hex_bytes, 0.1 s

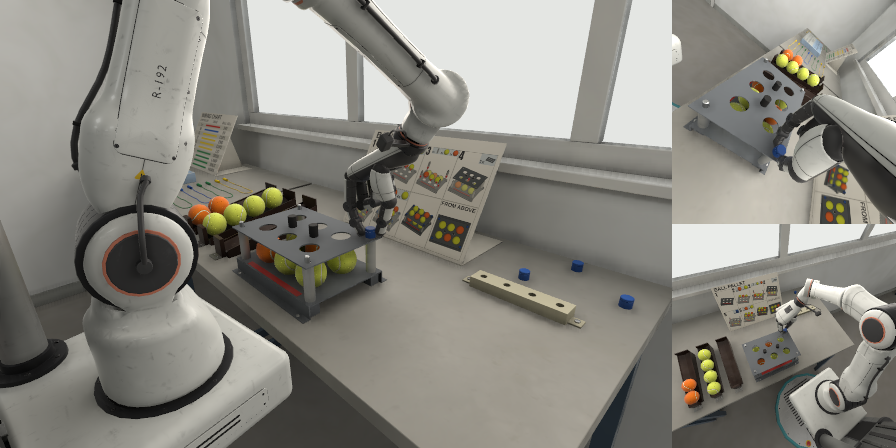R 59 305 744, 0 100 0, -67 0 74, 1, tips 11 50 174, 35 81 176, 10 64 89, -15 61 80, -31 59 72. Base. Camera 436, -2 37 93, 100 4 0

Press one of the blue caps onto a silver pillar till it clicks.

800800800800800800F938007F1802800813803800800800800800800800800800800800800
